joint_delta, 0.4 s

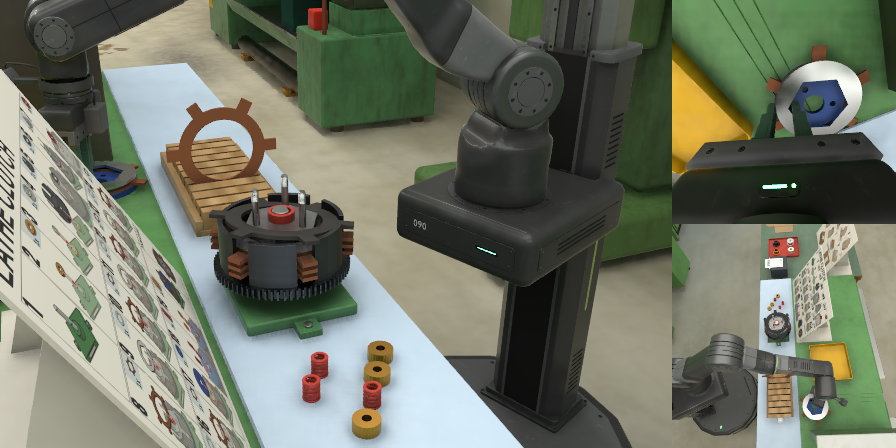R joints 28 54 58 0 68 20, 593 -353 28, 0 0 -100, -74 -67 0, 22. Torso joints 390. Base. Camera 1024 593 429, -64 -64 -43, -71 70 0

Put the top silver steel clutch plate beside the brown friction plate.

R499501504498494502515 B500500500
